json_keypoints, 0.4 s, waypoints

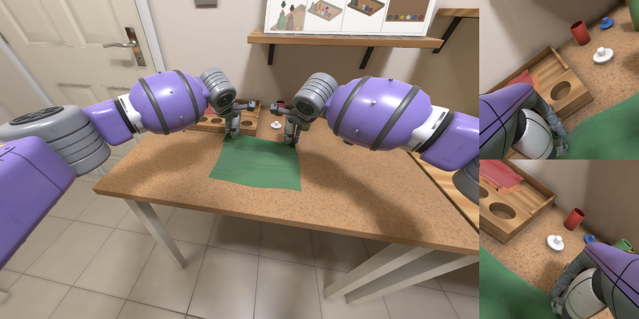R 696 -86 25, 0 0 -100, 100 -4 0, 0, tips 15 45 121, 21 56 125, 4 57 123, -12 54 121. L 704 99 26, 0 0 -100, -100 4 0, 0, tips 15 -42 122, 20 -57 125, 4 -57 124, -12 -53 122. Base. Head 8 42. Camera 214 12 361, 74 10 -67, 14 -99 0
{"right": {"points": [696.3, -85.8, 145.4, 686.5, -85.3, 25.3, 706.5, -86.1, 25.4], "thumb": [14.9, 44.6, 121.5], "index": [21.2, 56.3, 124.8], "middle": [4.4, 56.6, 123.4], "ring": [-12.4, 54.1, 121.5]}, "left": {"points": [703.9, 99.0, 146.4, 693.8, 99.3, 26.4, 713.8, 98.6, 26.4], "thumb": [15.4, -42.5, 122.3], "index": [20.5, -56.6, 124.6], "middle": [4.2, -57.3, 124.1], "ring": [-12.4, -53.5, 121.6]}, "base": [0.0, 0.0, 0.000], "head": [0.139, 0.734]}

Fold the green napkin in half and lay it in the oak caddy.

{"right": {"points": [699.0, -85.6, 146.3, 689.2, -85.1, 26.3, 709.2, -85.8, 26.3], "thumb": [15.8, 41.7, 122.5], "index": [20.6, 55.3, 124.3], "middle": [4.4, 58.6, 124.9], "ring": [-12.4, 57.1, 121.5]}, "left": {"points": [706.6, 98.7, 147.4, 696.5, 99.0, 27.4, 716.4, 98.3, 27.4], "thumb": [15.4, -41.5, 122.3], "index": [20.5, -55.7, 124.2], "middle": [4.2, -57.8, 124.6], "ring": [-12.4, -57.5, 121.6]}, "base": [0.1, 0.0, 0.000]}
